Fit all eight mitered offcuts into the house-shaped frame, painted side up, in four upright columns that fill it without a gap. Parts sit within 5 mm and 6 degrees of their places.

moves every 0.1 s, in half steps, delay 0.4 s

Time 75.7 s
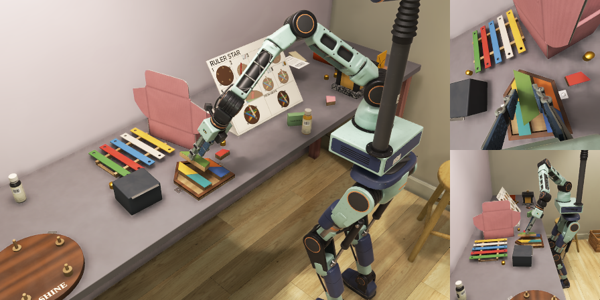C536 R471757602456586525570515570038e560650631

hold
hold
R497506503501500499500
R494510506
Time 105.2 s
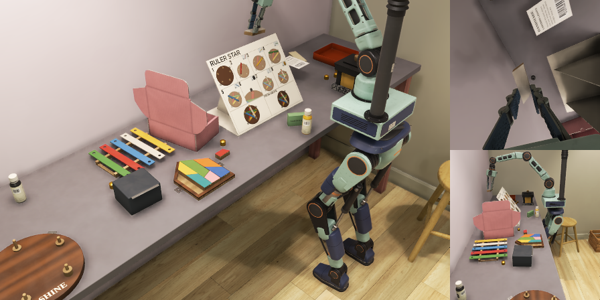C536 R531708786474596509546521414028e613629716

R468450418496526524500
R471458421493524521500
R472464425490520518500
R478472439489516511500
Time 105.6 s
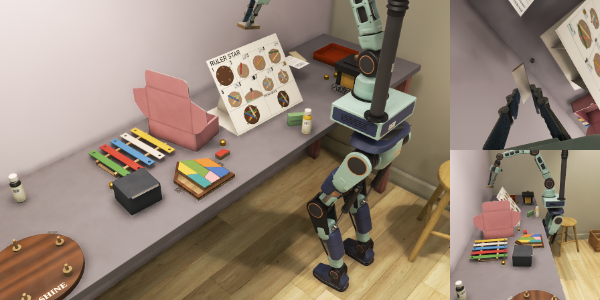C536 R524696772463590521525532409028e618620703

R485482455490512507500
R490490473493506504500
R494494486
R499498496499502501500
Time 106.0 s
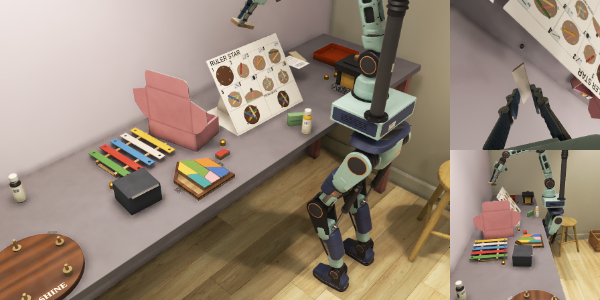C536 R517686753452584526501530405028e625615689

R499500499
hold
hold
hold
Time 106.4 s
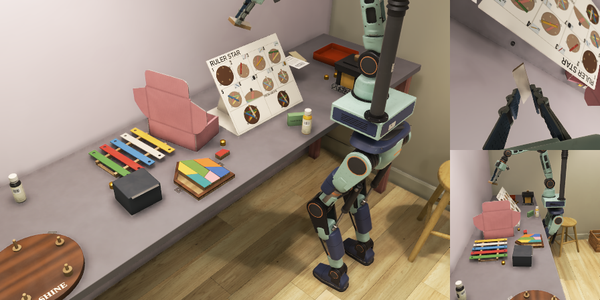C536 R515684748451584525496526404028e625615687

B499502500
B498505500
B497509500
B496512500
B495515500
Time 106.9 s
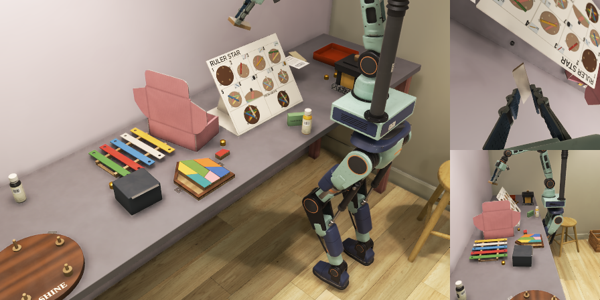C536 R515684747451583525495526404028e625615687

B494519500
B493522500
B493524500
B492527500
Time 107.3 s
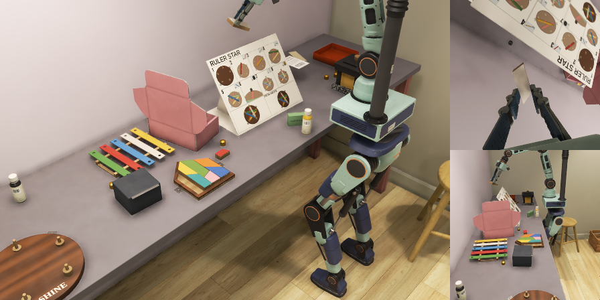C536 R513684744451583525495526404028e624615684

B491530500
B490532500
B489534500
B488535500
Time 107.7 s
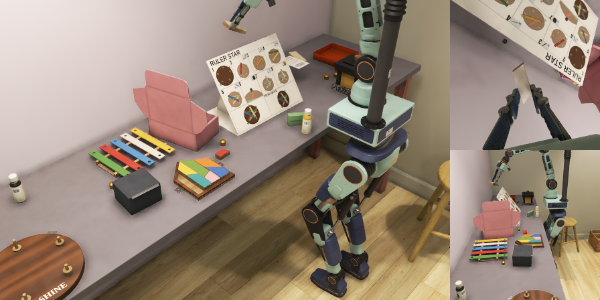C536 R508684734451583525495526404028e617615672

B488536500
B488538500
B488539501
B488539501
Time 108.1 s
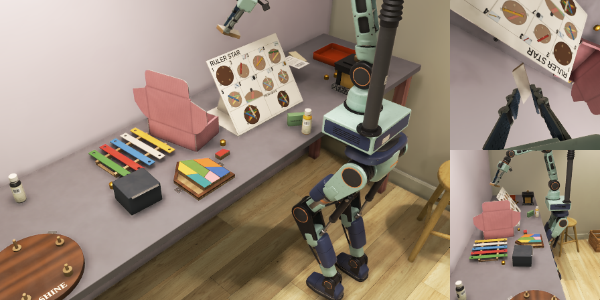C536 R501684721451583525495526404028e610615659

B488538500
B488538500
B488538500
B488537500
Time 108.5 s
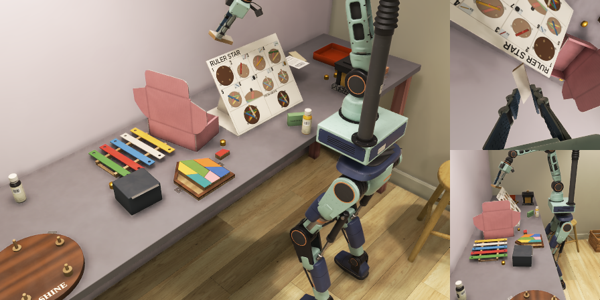C536 R492684705451583525495526404028e602615643

B489535500
B489534500
B490533500
B490530500
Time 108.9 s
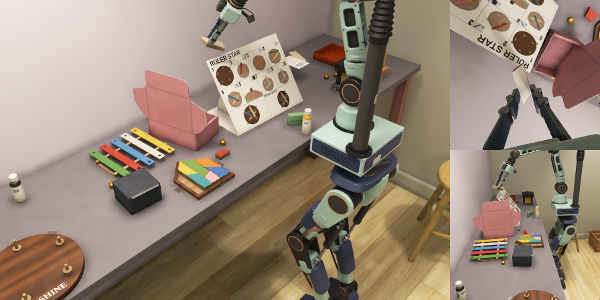C536 R484684690451583525495526404028e594615628

B491527500
B492525500
B493522500
B494519500
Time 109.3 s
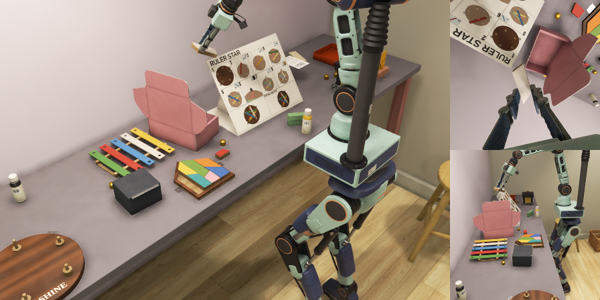C536 R477684676451583525495526404028e587615615

B495516500
B496513500
B497509500
B498505500
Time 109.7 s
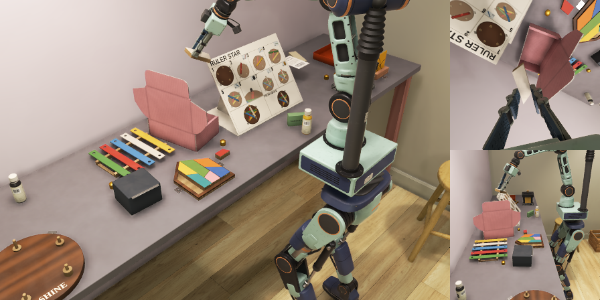C536 R472684666451583525495526404028e582615605

hold
hold
hold
R499486499
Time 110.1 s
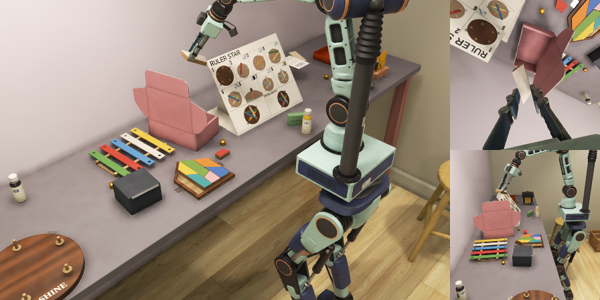C536 R470684662451583525495526404028e580615602

R500470494500502500500
R498454482499504499500
R494444466496508496500
R489450436493516496500
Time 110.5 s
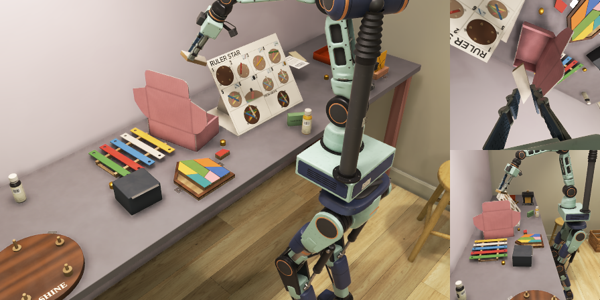C536 R470684662451583525495526404028e580615601

R488470412490524496500
R486496400487526499500
R485518398484524504500
R486538403482524504500
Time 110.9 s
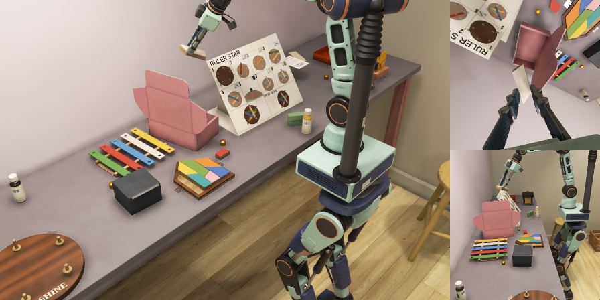C536 R469673656454585526491524403028e580614599

R488546407480524503500
R488556410480524500500
R486562414480524495500
R486568420480524489500
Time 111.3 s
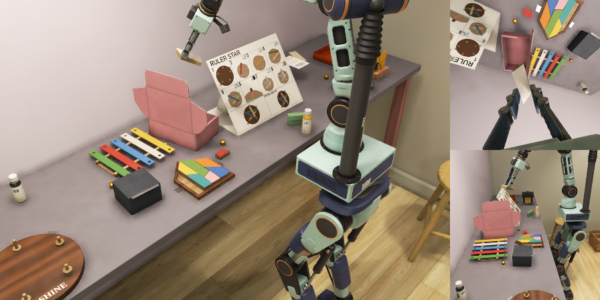C536 R465673635458587526472515405028e580614594

R487572425481524485500
R487580428484524485500
R487582434487524485500
R490586439489522483500
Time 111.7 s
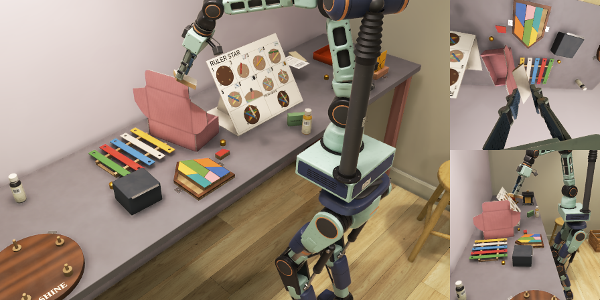C536 R462686616464591521455503411028e574615594

R490590445489518486500
R491592455491516492500
R495596462493514496500
R497600469494510497500
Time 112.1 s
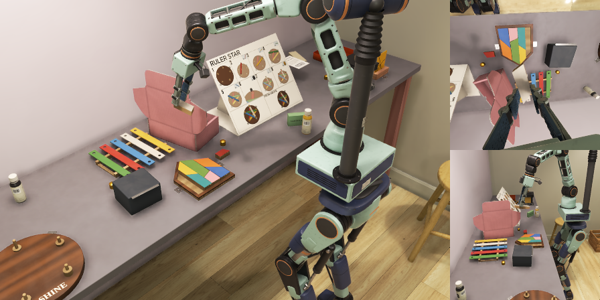C536 R459703601478596517439500421028e559621594

R497602477496508499500
R497602486
R500602492497502500500
R499588496
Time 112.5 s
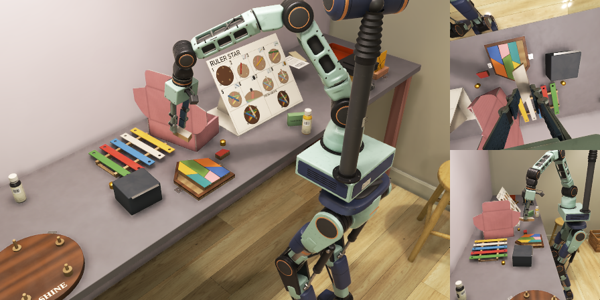C536 R458721592486598514431500428028e551626593

R500574497
R501554499
R500536500
R499520501
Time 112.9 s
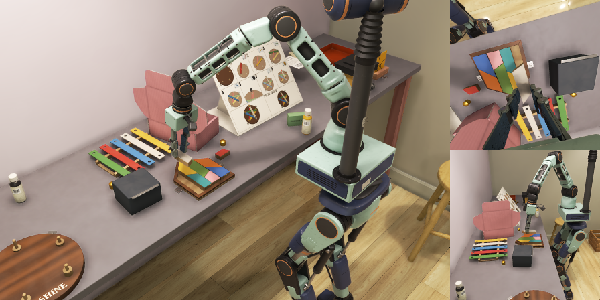C536 R457747588488598512428500431028e540634592

R501510501
R503504500
R500502500
hold
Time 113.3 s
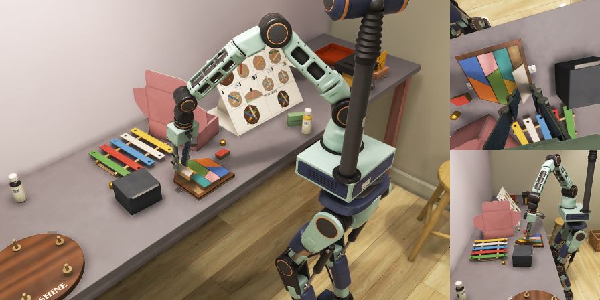C536 R457757588487598512428499430028e536637592

hold
hold
R500504500501502499500
R500510500
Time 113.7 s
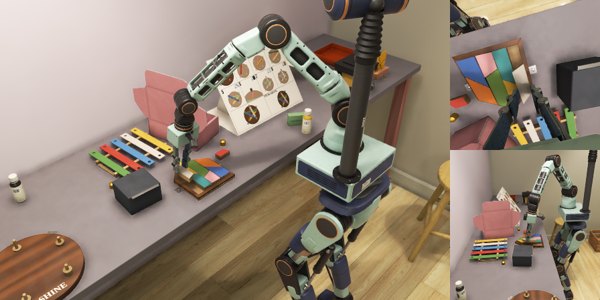C536 R457758588487598512428499430028e536637592

R500514497503502497500
R501512499
R500512500
R500514500
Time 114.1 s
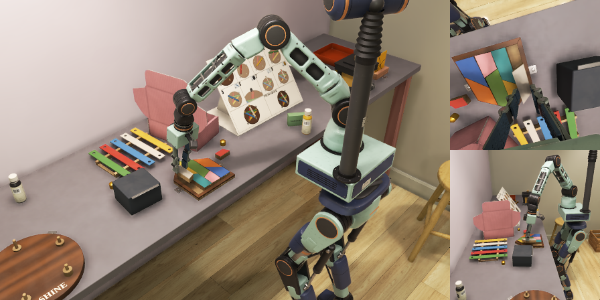C536 R457759588488598513428500431028e535638591

R501512501
R503510503
R501506504
R501506504
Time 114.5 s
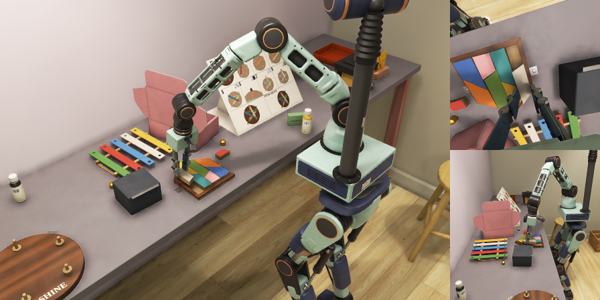C536 R457762588489598514427502431028e533640590

R501508501
R501510501
R499508501
R499504501500500500510
